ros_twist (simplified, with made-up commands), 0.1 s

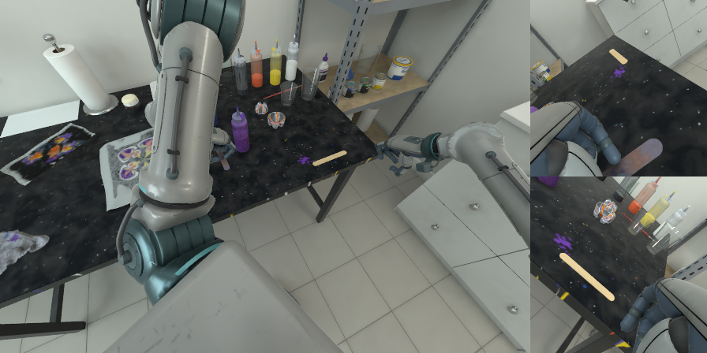R 626 51 101, 3 -2 -100, 36 93 0, 14, tips 17 25 104, 17 71 105, 6 36 87, -8 31 78, -19 32 70. L 309 447 66, -5 -11 -99, -92 39 0, 0, tips 18 -32 105, 19 -59 105, 7 -32 70, -8 -29 65, -17 -31 57. Camera 101 50 593, 40 39 -83, 70 -72 0

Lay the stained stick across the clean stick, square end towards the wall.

right_twist: {linear: {x: 0.000, y: 0.000, z: 0.000}, angular: {x: 0.00, y: 0.00, z: 0.00}}
right_gripper: {position: 0.014}
right_thumb: {thumb_x: 0.000, thumb_y: 0.000, thumb_z: 0.000}
right_index: {index_x: 0.000, index_y: 0.000, index_z: 0.000}
right_middle: {middle_x: 0.000, middle_y: 0.000, middle_z: 0.000}
right_ring: {ring_x: 0.000, ring_y: 0.000, ring_z: 0.000}
right_little: {little_x: 0.000, little_y: 0.000, little_z: 0.000}
left_twist: {linear: {x: 0.076, y: -0.207, z: -0.001}, angular: {x: 0.00, y: 0.00, z: 0.00}}
left_gripper: {position: 0.000}
left_thumb: {thumb_x: 0.000, thumb_y: 0.000, thumb_z: 0.000}
left_index: {index_x: 0.000, index_y: 0.000, index_z: 0.000}
left_middle: {middle_x: 0.000, middle_y: 0.000, middle_z: 0.000}
left_ring: {ring_x: 0.000, ring_y: 0.000, ring_z: 0.000}
left_little: {little_x: 0.000, little_y: 0.000, little_z: 0.000}
